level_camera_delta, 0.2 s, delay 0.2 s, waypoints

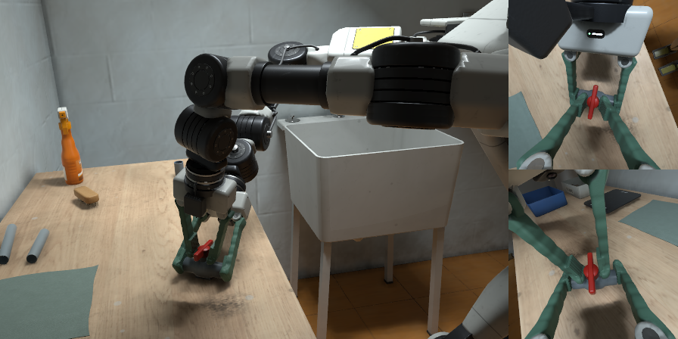R -114 458 763, -28 56 -78, -94 0 33, 80. L -111 426 768, -12 96 25, 92 20 -34, 24. Camera 483, -1 33 94, 100 4 0

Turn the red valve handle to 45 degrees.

R501501499500500500490 L500498502506448487497
